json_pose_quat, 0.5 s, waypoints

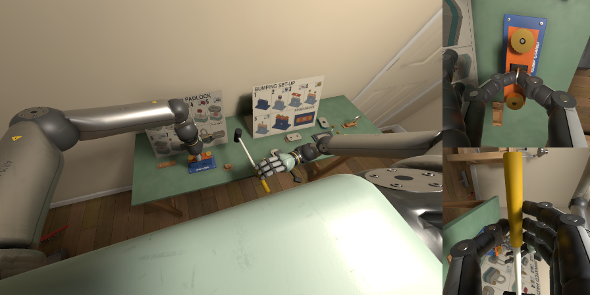R 288 -236 1032, -11 99 -9, -4 9 100, 12, tips 0 -16 145, 23 15 146, 0 14 146, -23 13 146. L 484 -15 962, 8 -9 -99, -100 1 -8, 0, tips 0 8 144, 23 -77 145, 0 -4 145, -23 -77 145. Base. Head -16 58. Camera 119 -22 1600, 50 -15 -85, -28 -96 0
{"right": {"position": [0.288, -0.236, 1.032], "rotation": [0.025, 0.052, -0.737, -0.674], "gripper": 0.012, "thumb": [0.000, -0.016, 0.145], "index": [0.023, 0.015, 0.146], "middle": [0.000, 0.014, 0.146], "ring": [-0.023, 0.013, 0.146]}, "left": {"position": [0.484, -0.015, 0.962], "rotation": [0.004, 0.701, -0.711, 0.061], "gripper": 0.000, "thumb": [0.000, 0.008, 0.144], "index": [0.023, -0.077, 0.145], "middle": [0.000, -0.004, 0.145], "ring": [-0.023, -0.077, 0.145]}, "base": [0.000, 0.000, 0.000], "head": [-0.286, 1.021]}

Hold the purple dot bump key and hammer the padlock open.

{"right": {"position": [0.289, -0.236, 1.032], "rotation": [0.024, 0.053, -0.737, -0.674], "gripper": 0.000, "thumb": [0.000, 0.005, 0.134], "index": [0.023, 0.002, 0.142], "middle": [0.000, 0.000, 0.140], "ring": [-0.023, 0.004, 0.143]}, "left": {"position": [0.484, -0.015, 0.954], "rotation": [0.004, 0.701, -0.711, 0.060], "thumb": [0.000, -0.010, 0.134], "index": [0.023, -0.078, 0.146], "middle": [0.000, 0.025, 0.126], "ring": [-0.023, -0.078, 0.145]}, "base": [0.000, 0.001, 0.000], "head": [-0.284, 1.019]}
